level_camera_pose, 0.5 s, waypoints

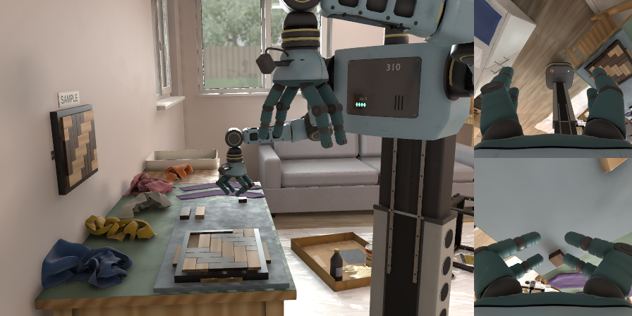R -17 438 1463, 0 100 -1, -83 0 56, 29, tips 19 -23 109, 19 22 109, -19 22 109, -19 -22 109. L 101 95 661, 0 100 0, -66 0 75, 112, tips 19 66 131, 19 -66 131, -19 -66 131, -19 66 131. Camera 491, 0 20 98, 100 2 0
R496610616500600499417500556029t500500500i500500500m500500500r500500500 L525524415500600500434500575112t500500500i500500500m500500500r500500500

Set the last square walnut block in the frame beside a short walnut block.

R502613631500600500424500565029 L525524415500600500433500575112
